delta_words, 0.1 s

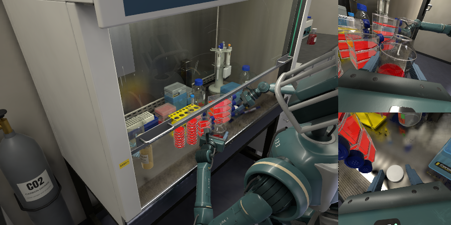R 358 719 1207, -76 65 2, 2 0 100, 58. L 209 682 921, 46 6 89, 89 1 -46, 71. Camera 1535, -3 51 86, 100 5 0

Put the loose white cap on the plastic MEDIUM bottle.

R right 0 tipaway 0 L right 0 tipaway 0 close 10
